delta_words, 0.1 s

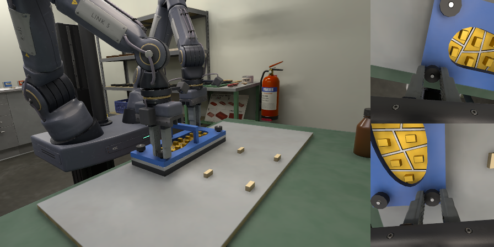R -68 201 512, 0 100 0, 79 0 -61, 23. L 22 203 760, 0 100 0, -52 0 -85, 22. Base. Camera 266, -2 25 97, 100 6 0

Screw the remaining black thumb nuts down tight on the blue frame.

R up 1 cw 29 close 23 L right 1 near 1 cw 29 close 22 B500500500
